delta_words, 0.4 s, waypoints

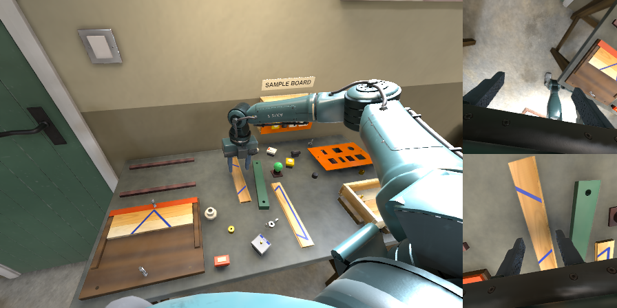R 27 452 480, 0 100 0, 98 0 20, 51. L -511 221 125, 0 100 0, 88 0 48, 110. Base. Head -28 39. Camera 509, 0 63 78, 100 0 0

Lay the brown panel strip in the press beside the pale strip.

R left 1 down 44 tipaway 0 L right 0 B500500500
